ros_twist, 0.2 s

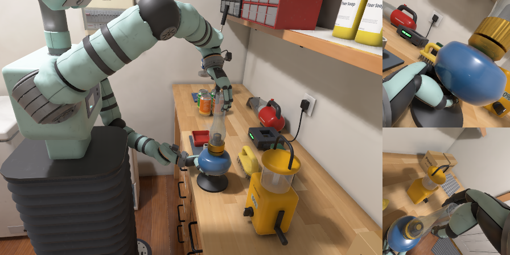R 481 -88 319, 0 1 -100, 23 -97 -1, 42, tips 13 12 104, 20 67 106, 5 67 105. L 480 -83 45, 50 -85 -17, -86 -50 -1, 29, tips 12 -19 104, 16 -59 105, 3 -62 105. Base. Camera 283 -778 622, 13 87 -48, 99 -13 4

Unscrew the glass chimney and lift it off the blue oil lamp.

right_twist: {linear: {x: -0.004, y: 0.000, z: 0.001}, angular: {x: -0.01, y: 0.04, z: -2.16}}
right_gripper: {position: 0.042}
right_thumb: {thumb_x: 0.000, thumb_y: 0.000, thumb_z: 0.000}
right_index: {index_x: 0.000, index_y: 0.000, index_z: 0.000}
right_middle: {middle_x: 0.000, middle_y: 0.000, middle_z: 0.000}
left_twist: {linear: {x: 0.000, y: 0.000, z: 0.000}, angular: {x: 0.00, y: 0.00, z: 0.00}}
left_gripper: {position: 0.014}
left_thumb: {thumb_x: 0.000, thumb_y: 0.000, thumb_z: 0.000}
left_index: {index_x: 0.000, index_y: 0.000, index_z: 0.000}
left_middle: {middle_x: 0.000, middle_y: 0.000, middle_z: 0.000}
cmd_vel: {linear: {x: 0.000, y: 0.000}, angular: {z: 0.00}}
